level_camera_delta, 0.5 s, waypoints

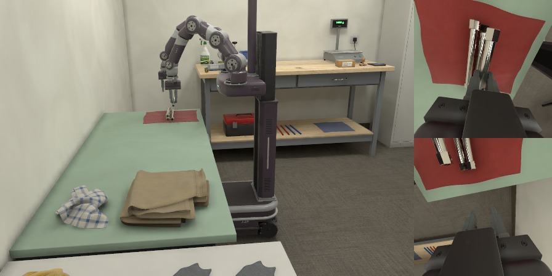R -281 477 2411, -1 100 0, -100 -1 -8, 33. L -217 506 2213, 1 100 0, 100 -1 6, 18. Base. Camera 759, -1 32 95, 100 2 0

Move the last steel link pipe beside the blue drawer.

R500500500500500500500 L498511502499501500491 B500500500
